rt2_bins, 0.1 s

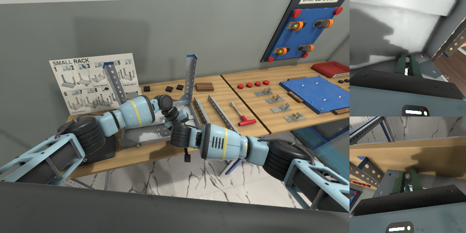R 492 -34 21, 51 -20 -84, -27 89 -37, 18. L 523 -26 22, -17 -58 -80, 24 -81 54, 12. Base. Head 5 49. Camera 142 7 575, 66 5 -75, 8 -100 0

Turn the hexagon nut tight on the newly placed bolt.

0 128 128 128 126 128 128 213 128 128 128 128 128 128 249 128 128 128 128 128
